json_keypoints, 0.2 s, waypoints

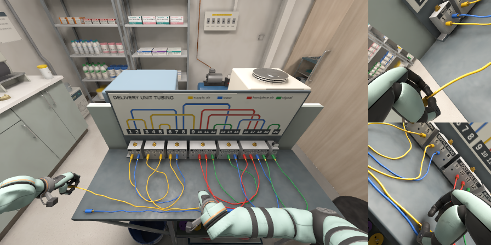R 305 -70 21, 0 0 -100, 100 7 0, 6, tips 15 26 90, 15 53 91, 5 36 62. L 358 460 65, 0 0 -100, -100 8 0, 0, tips 15 -31 90, 16 -45 91, 5 -37 53. Base. Head 0 38. Camera 92 2 643, 77 0 -64, 0 -100 0
{"right": {"points": [304.6, -70.2, 141.0, 292.2, -71.3, 21.0, 318.0, -69.5, 21.1], "thumb": [14.6, 26.0, 90.4], "index": [14.8, 52.8, 91.4], "middle": [5.4, 36.2, 62.0]}, "left": {"points": [358.1, 460.1, 184.7, 348.0, 460.6, 64.7, 368.0, 459.0, 64.7], "thumb": [14.7, -31.2, 90.0], "index": [15.7, -45.5, 91.4], "middle": [5.1, -36.9, 53.2]}, "base": [0.0, 0.0, 0.000], "head": [0.000, 0.662]}

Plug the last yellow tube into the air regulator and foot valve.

{"right": {"points": [304.6, -68.6, 123.8, 292.0, -69.2, 3.7, 318.1, -67.4, 3.8], "thumb": [14.6, 26.1, 90.4], "index": [14.8, 52.6, 91.4], "middle": [5.4, 36.3, 61.4]}, "left": {"points": [358.2, 460.2, 184.6, 348.1, 460.7, 64.6, 368.1, 459.1, 64.6], "thumb": [15.3, -36.0, 87.7], "index": [16.5, -40.9, 89.0], "middle": [5.0, -36.9, 53.1]}, "head": [-0.001, 0.660]}
